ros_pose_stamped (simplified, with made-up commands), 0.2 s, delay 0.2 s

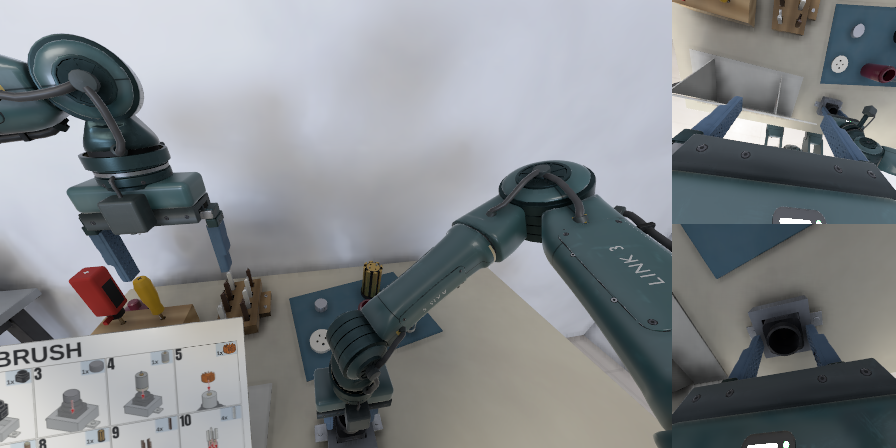R 287 -63 51, 1 1 -100, 0 -100 -1, 60. L 384 162 331, 0 0 -100, 0 -100 0, 110. Base. Head -9 29. Camera 119 -14 529, 86 -13 -49, -15 -99 0
right_pose: {position: {x: 0.2874, y: -0.0633, z: 0.0506}, orientation: {x: -1.000, y: 0.002, z: -0.003, w: 0.003}}
right_gripper: {position: 0.0602}
left_pose: {position: {x: 0.3842, y: 0.1620, z: 0.3313}, orientation: {x: 1.000, y: 0.001, z: 0.000, w: 0.000}}
left_gripper: {position: 0.1100}
base: {forward: 0.0000, left: 0.0000, turn_left: 0.000}
head: {pan: -0.151, tilt: 0.514}

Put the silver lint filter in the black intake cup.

right_pose: {position: {x: 0.3328, y: -0.0594, z: 0.0850}, orientation: {x: -0.990, y: 0.139, z: -0.001, w: 0.003}}
right_gripper: {position: 0.0531}
left_pose: {position: {x: 0.3840, y: 0.1620, z: 0.3314}, orientation: {x: 1.000, y: 0.001, z: 0.001, w: 0.000}}
base: {forward: -0.0002, left: -0.0001, turn_left: 0.000}
